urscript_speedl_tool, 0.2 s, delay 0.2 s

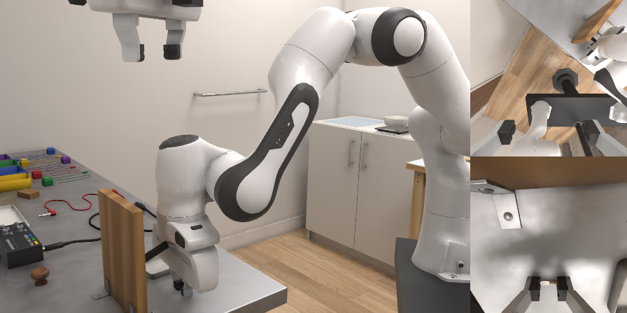R -98 439 778, 0 100 0, -55 0 83, 19. L -89 2 517, 0 100 0, 29 0 96, 80. Camera 452, 0 23 97, 100 0 0

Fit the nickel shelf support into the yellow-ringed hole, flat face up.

speedl(in_tool([-0.015, 0.002, -0.037, 0.00, 0.00, -0.34]), a=5) # right
rq_move(213) # right
speedl(in_tool([0.000, 0.000, 0.000, 0.00, 0.00, 0.00]), a=5) # left
rq_move(0) # left
